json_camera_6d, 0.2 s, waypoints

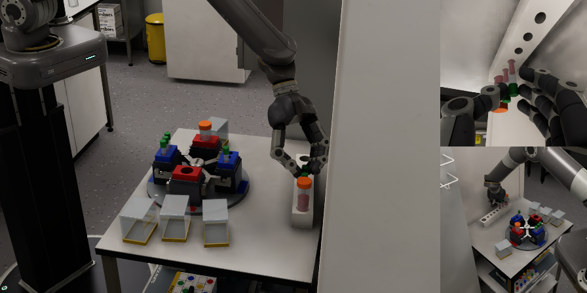R 199 48 1287, 23 97 -3, 96 -23 16, 14, tips 0 -20 175, 30 17 178, 0 17 178, -30 18 178. Base. Camera 1637, -2 -87 -50
{"arm": {"position": [0.199, 0.048, 1.287], "rotation": [-0.145, 0.065, 0.987, 0.962, -0.226, 0.156], "gripper": 0.014, "thumb": [0.000, -0.020, 0.175], "index": [0.030, 0.017, 0.178], "middle": [0.000, 0.017, 0.178], "ring": [-0.030, 0.018, 0.178]}, "base": [0.000, 0.000, 0.000]}

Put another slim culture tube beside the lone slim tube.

{"arm": {"position": [0.199, 0.047, 1.287], "rotation": [-0.145, 0.067, 0.987, 0.963, -0.221, 0.156], "gripper": 0.000, "thumb": [0.000, -0.019, 0.175], "index": [0.030, 0.013, 0.178], "middle": [0.000, 0.014, 0.178], "ring": [-0.030, 0.014, 0.178]}, "base": [0.001, 0.000, 0.000]}
